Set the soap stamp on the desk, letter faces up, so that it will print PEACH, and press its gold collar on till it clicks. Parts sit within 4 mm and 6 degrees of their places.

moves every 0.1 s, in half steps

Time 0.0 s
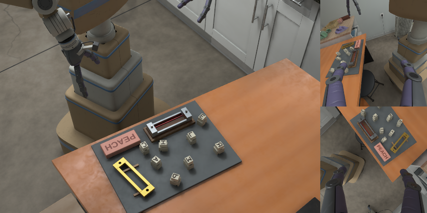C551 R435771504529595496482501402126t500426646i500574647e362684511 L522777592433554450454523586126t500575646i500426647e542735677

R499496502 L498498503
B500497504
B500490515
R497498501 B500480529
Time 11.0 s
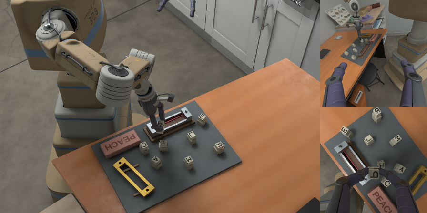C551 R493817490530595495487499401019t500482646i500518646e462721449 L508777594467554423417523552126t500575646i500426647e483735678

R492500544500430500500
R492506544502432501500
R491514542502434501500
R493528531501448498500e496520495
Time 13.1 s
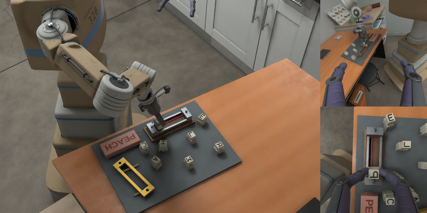C551 R491826501527596513547499412019t500482646i500518646e460729447 L508777594467554423417523552126t500575646i500426647e483735678

R496506500495498501500
R496506500
R496506500
R494506499
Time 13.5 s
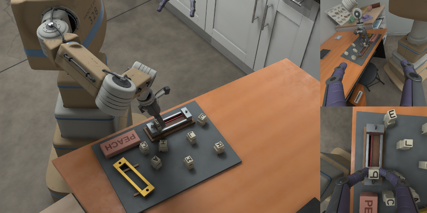C551 R490828501526596511547497412019t500482646i500518646e462730448 L508777594467554423417523552126t500575646i500426647e483735678

R494506499
R496506500t500506498i500490497
R496506500t500499500i500499500
Rt500498500i500502500
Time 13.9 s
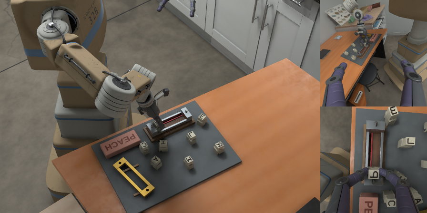C551 R490830500526596511547497412021t500481646i500519646e461731448 L508777594467554423417523552126t500575646i500426647e483735678

Rt500496500i500504500
Rt500494500i500506500
Rt500494500i500506500
R498498499i500503500
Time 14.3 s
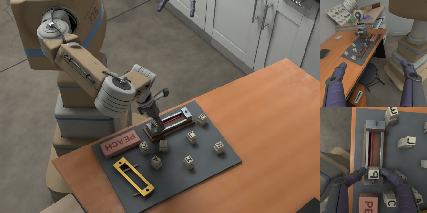C551 R490830500526596511547497412033t500475646i500525646e461731448 L508777594467554423417523552126t500575646i500426647e483735678

hold
hold
R497486501499504502500
R498474499498510503500
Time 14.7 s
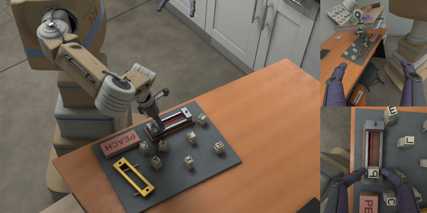C551 R489829500525596510546497411035t500474646i500525646e461731448 L508777594467554423417523552126t500575646i500426647e483735678

R500460496498524508500
R503454490496540514500
R506466485495554520500
R506484482496562523500
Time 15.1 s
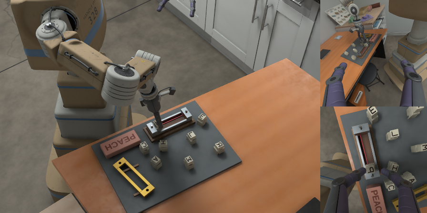C551 R490822497516599501516499401035t500474646i500525646e466724452 L508777594467554423417523552126t500575646i500426647e483735678

R505494480497566524500
R505496480500564523500
R506496478504564524500e507494509
R506498478507566523500
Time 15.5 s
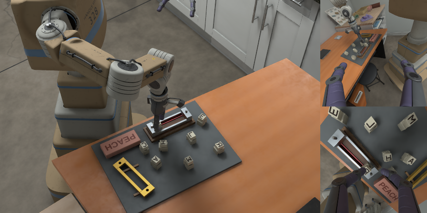C551 R492822493498600500468499405035t500474646i500525646e468723455 L508777594467554423417523552126t500575646i500426647e483735678

R506498478510566522500
R504498477511564521500
R504498474515562518500
R504498474517566515500
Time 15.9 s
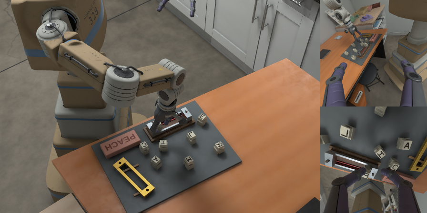C551 R493822488486598514428499431035t500474646i500525646e465725452 L508777594467554423417523552126t500575646i500426647e483735678

R501498475520566514500
R501500475521564512500
R501502475521564508500
R500508477522562506500
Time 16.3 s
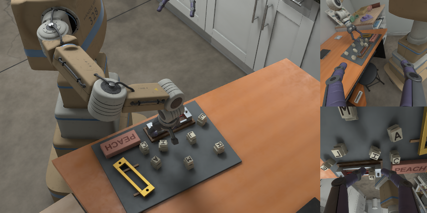C551 R494822483490593535404500472035t500474646i500525646e456729444 L508777594467554423417523552126t500575646i500426647e483735678

R499518478521558503500
R499528483518550501500
R499524490512532500500
R498514496505516499500
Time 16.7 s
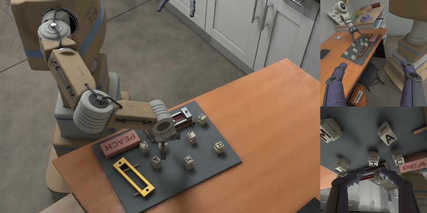C551 R494828480501588547400499503035t500474646i500525646e447735438 L508777594467554423417523552126t500575646i500426647e483735678

R498504499
hold
R499496502500500500500
R498496503
R498498503
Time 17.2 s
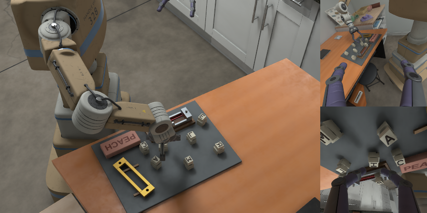C551 R494828480502588547400500504035t500474646i500525646e446735438 L508777594467554423417523552126t500575646i500426647e483735678

R499504502
R499510502
R498518503500498500500
R498524503t500504500i500495500
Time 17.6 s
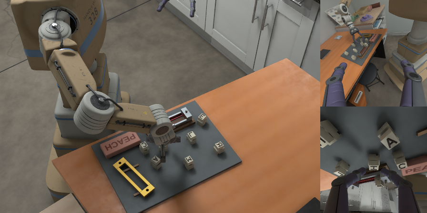C551 R494831480501588547400500503035t500474646i500525646e447737439 L508777594467554423417523552126t500575646i500426647e483735678

R499522502
R497516501t500504500
Rt500504500i500495500
Rt500504500i500495500
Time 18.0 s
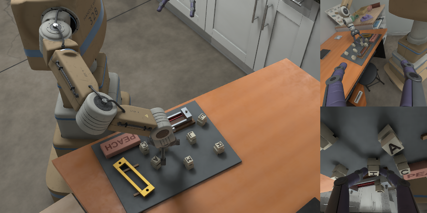C551 R494835480501588547400500503024t500479646i500519647e448739440 L508777594467554423417523552126t500575646i500426647e483735678

Rt500504500
Rt500501500i500497499
Rt500506498i500490496
Rt500511496i500483493
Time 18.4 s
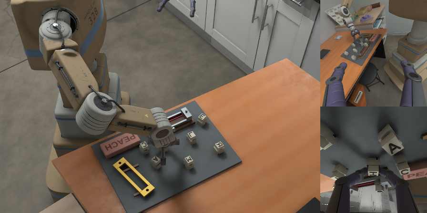C551 R494835480501588547400500503021t500480646i500518646e448739440 L508777594467554423417523552126t500575646i500426647e483735678

R498496503t500513495i500482492
R499488506500502500500t500513495i500482493
R501476510500508500500i500481493
R508456521498522499500
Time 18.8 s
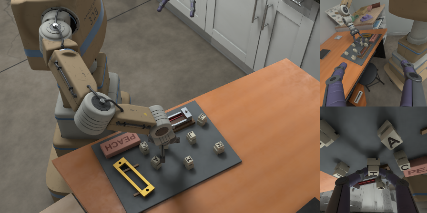C551 R494833481502588547400500506019t500481645i500517646e447738439 L508777594467554423417523552126t500575646i500426647e483735678

R513444536500534500500e479480488
R518454552500548500500e486486492
R523472563500558500500
R524486565500562500500
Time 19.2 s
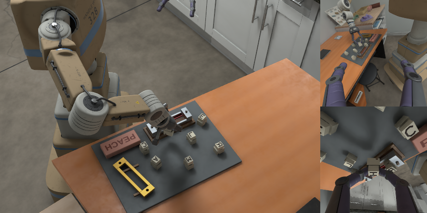C551 R500824492520589542410500543019t500481645i500517646e444735437 L508777594467554423417523552126t500575646i500426647e483735678

R524494568503564499500
R525496567503562499500
R525498567501562498500
R523502558500554500500
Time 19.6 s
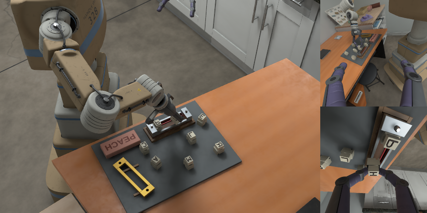C551 R506824506537588530438500578019t500481645i500517646e451739441 L508777594467554423417523552126t500575646i500426647e483735678

R518506548500546500500e560512543
R510506529500530500500
R503502514500514500500
R500500504
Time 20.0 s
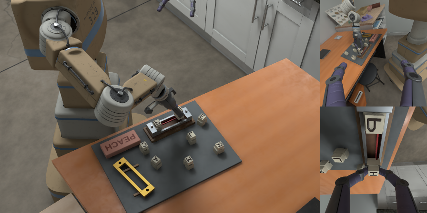C551 R508826511541588522453499588019t500481645i500517646e459741448 L508777594467554423417523552126t500575646i500426647e483735678

hold
hold
hold
R500500500
R502504501
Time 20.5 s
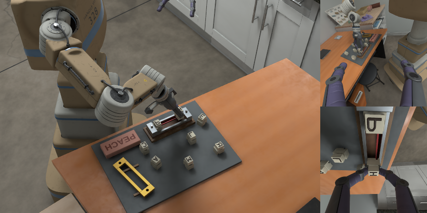C551 R509826511541588522453499588019t500481645i500517646e460742448 L508777594467554423417523552126t500575646i500426647e483735678

R502506501503500499500
R502508501
R503506499502500501500
R502506501
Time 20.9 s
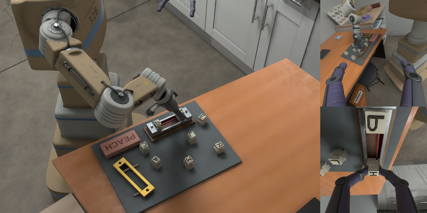C551 R510828511541588524453498588019t500481645i500517646e459743448 L508777594467554423417523552126t500575646i500426647e483735678

R501504503
R501504503
R501506503t500506498i500490497
R501506503t500501500i500500501
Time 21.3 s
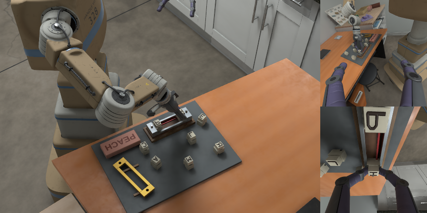C551 R510830511541588524453498588020t500481646i500517647e460744449 L508777594467554423417523552126t500575646i500426647e483735678

R499504502t500498500i500502500
Rt500496500i500504500
Rt500494500i500507499
Rt500493500i500507500
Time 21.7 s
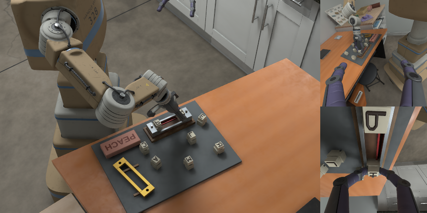C551 R510831512541588524453498588030t500476646i500522646e460744449 L508777594467554423417523552126t500575646i500426647e483735678

Rt500497500i500504500
R500490500500502500500
R503480499501506498500
R509470501499518497500
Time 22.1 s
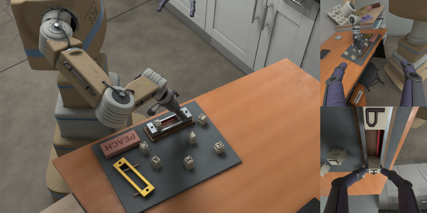C551 R511829511542588522456498590035t500474646i500525647e460744449 L508777594467554423417523552126t500575646i500426647e483735678

R515464502499534497500
R525468501499552497500
R532484501499564497500
R536494503499568497500
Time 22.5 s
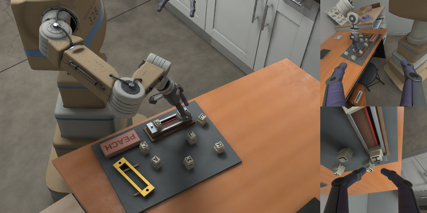C551 R517824511549587504494498600034t500474646i500525647e468743456 L508777594467554423417523552126t500575646i500426647e483735678

R537498504498570496500e568502597
R536498503496570495500e567486610
R538498502496572495500e562472623
R537504501497568498500e547474617
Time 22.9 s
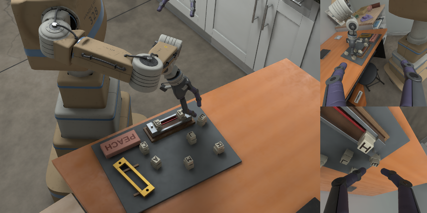C551 R526824511547586478544499590034t500474646i500525647e481740478 L508777594467554423417523552126t500575646i500426647e483735678

R531512500497560498500e531486605
R523514500497544498500e517496585
R513510498497526498500e508500556
R503506499499512497500e503502530
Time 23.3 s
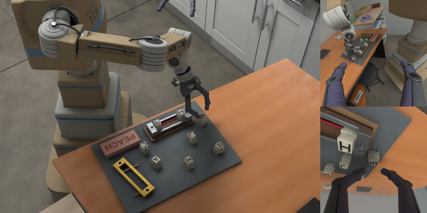C551 R530827510540585464567500575034t500474646i500525647e485738495 L508777595467554423417523552126t500575646i500426647e483735678

R498502499
hold
hold
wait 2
R498498496
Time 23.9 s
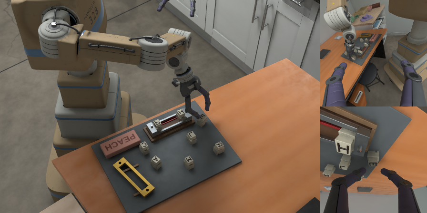C551 R530828510540584464568500573034t500474646i500525647e485738496 L508777595467554423417523551126t500575646i500426647e483735678

hold
hold
hold
R497504498500498500500
R496512495500496500500
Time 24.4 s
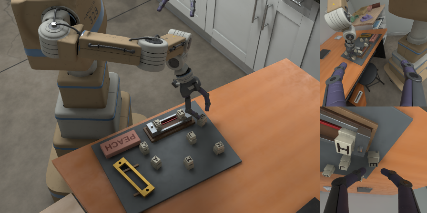C551 R530829510540584464567500574034t500474646i500525647e485739496 L508777595467554423417523552126t500575646i500426647e483735678

R496520495500496500500
R496526495502496501500t500504500i500495500
R497522498
R497514498500498500500t500504500i500495500
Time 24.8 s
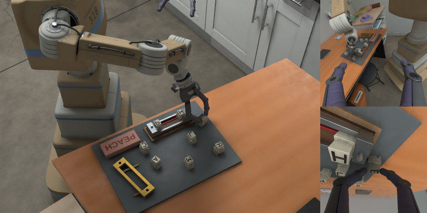C551 R530834509540585465566500576027t500477646i500521647e485742495 L508777595467554423417523552126t500575646i500426647e483735678

R496506500t500504500i500495500
Rt500504500i500495500
R498498499t500504500i500495500
Rt500501500i500496499
Rt500506498i500489496
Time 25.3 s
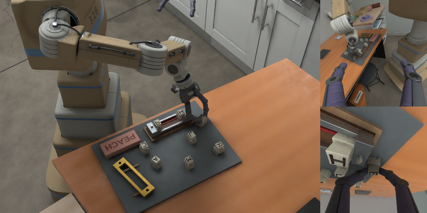C551 R530835509540585465565500576022t500480646i500518647e485742495 L508777595467554423417523552126t500575646i500426647e483735678

Rt500511495i500482492
R497496498t500513495i500481492
R497488498t500513495i500481492
R496476500500498500500
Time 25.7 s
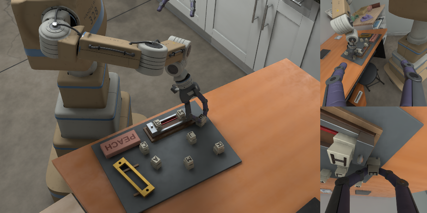C551 R530834509540585465565500576019t500481645i500517646e485742495 L508777595467554423417523552126t500575646i500426647e483735678

R487452499500490500500
R477430496500480500500e503438464
R461422491500466500500e498420445
R444426485500452500500e485424424
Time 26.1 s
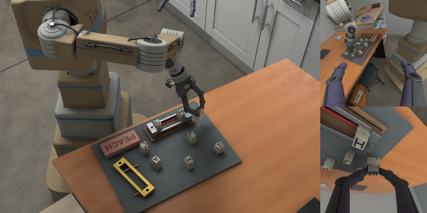C551 R526822509545585472553500585019t500481645i500517646e485730487 L508777595467554423417523552126t500575646i500426647e483735678

R436450483499442502500e471452408
R431474482499436502500e456486390
R430492484502434501500e438512377
R431502487502436501500e418524372 Le503498495
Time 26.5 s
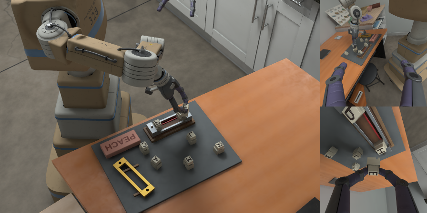C551 R512815506553585495510500599019t500481645i500517646e476725465 L508777594467554423417523552126t500575646i500426647e483736678

R431518487500436500500e397540373
R435528487500436500500
R441542486500444500500
R455538489501454498500
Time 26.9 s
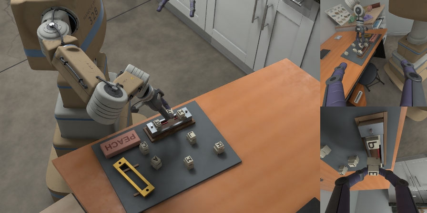C551 R499821504549585517466500594019t500481645i500517646e454734442 L508777594467554423417523552126t500575646i500426647e483735678

R472528492501470498500
R486516496503484499500
hold
hold
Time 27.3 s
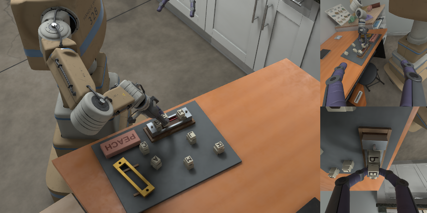C551 R495826503547585525453500588019t500481645i500517646e446737438 L508777594467554423417523552126t500575646i500426647e483735678

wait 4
R498498503
hold
hold
hold
R497500501
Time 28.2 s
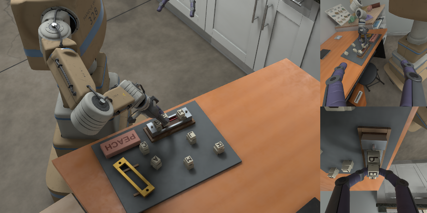C551 R495826503547585526453499588019t500481645i500517646e446737438 L508777594467554423417523552126t500575646i500426647e483735678

R496504500
R496508500
R497508498
R497506498500498500500
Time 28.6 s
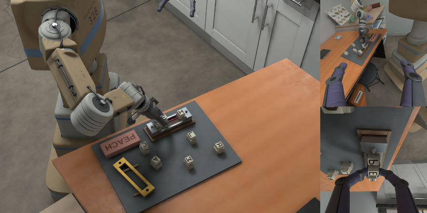C551 R494828503547585526453499588019t500481645i500517646e446738438 L508777594467554423417523552126t500575646i500426647e483735678

R494506499
R493506500
R496504500
R496504500t500507498i500490497
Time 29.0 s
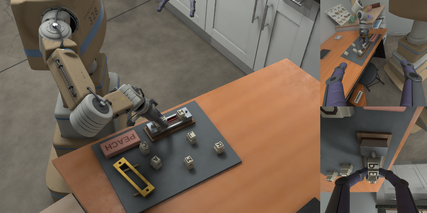C551 R494829503546585526452499588019t500481645i500517646e445739438 L508777594467554423417523552126t500575646i500426647e483735678

R496504500t500499500i500499500
R496502500t500498500i500502500
R497500501t500496500i500504500
Rt500494500i500507500
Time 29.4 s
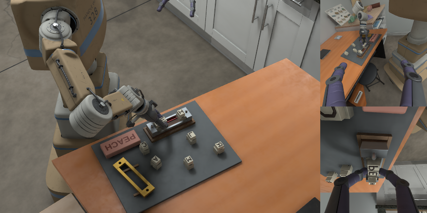C551 R493830502546585526452499588024t500478646i500519647e445740438 L508777594467554423417523552126t500575646i500426647e483735678

Rt500494500i500507500
Rt500498500i500505500
R497490501i500502500
R498478499
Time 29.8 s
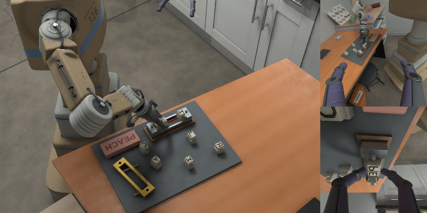C551 R493830502546585526452499588035t500474646i500525647e445739438 L508777594467554423417523552126t500575646i500426647e483735678

R497458486500498500500
R493434468499492502500
R489434440496486502500
R486456415495480504500
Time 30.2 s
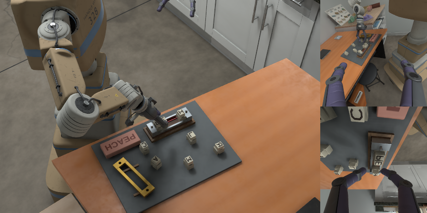C551 R492819495544585528447500585034t500474646i500525647e435733433 L508777594467554423417523552126t500575646i500426647e483735678

R483488399497476505500
R482512389497474505500
R484530395496476502500
R485544407496478502500
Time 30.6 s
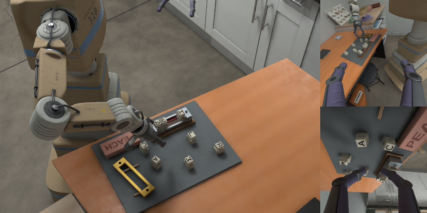C551 R489821473536587533433500574034t500474646i500525647e419732430 L508777594467554423417523552126t500575646i500426647e483735678

R488542427496482502500
R491528457496490502500
R494512483497496501500
hold
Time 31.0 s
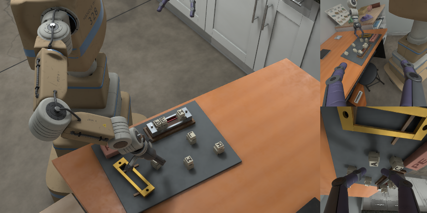C551 R487828462532588535426500568034t500474646i500525647e420732430 L508777594467554423417523552126t500575646i500426647e483735678

hold
hold
hold
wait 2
R500496504
